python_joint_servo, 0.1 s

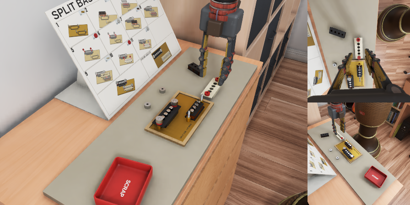R joints -7 21 36 92 1 31 -73, 571 66 863, 0 1 -100, -98 18 0, 44. Torso joints 245. Camera 481 785 1335, 26 -73 -63, -94 -34 0
arm.servo_j([-0.118, 0.363, 0.621, 1.610, 0.016, 0.540, -1.282])
arm.gripper.move(0.044)
torso.move(0.245)

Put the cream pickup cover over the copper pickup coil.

arm.servo_j([-0.103, 0.378, 0.632, 1.609, 0.000, 0.519, -1.285])
